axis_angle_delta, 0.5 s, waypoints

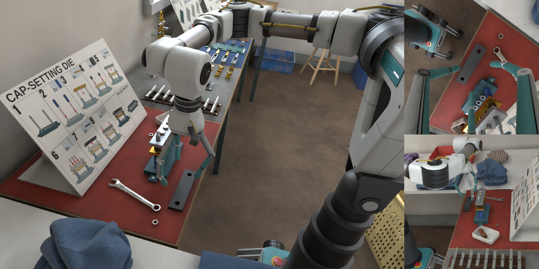R 451 56 67, 0 0 -100, 100 0 0, 90, tips 0 -38 199, 50 30 200, -50 29 199. Base. Camera 313 575 597, 15 -79 -60, -96 -25 9

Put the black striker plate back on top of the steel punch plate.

position: -0.6 0.5 -5.6; rotation: 0.95 -0.31 0.03 0.3; gripper: 9.0; index: 0.0 0.0 0.0; middle: 0.0 0.0 0.0
base: 0.0 0.0 0.0
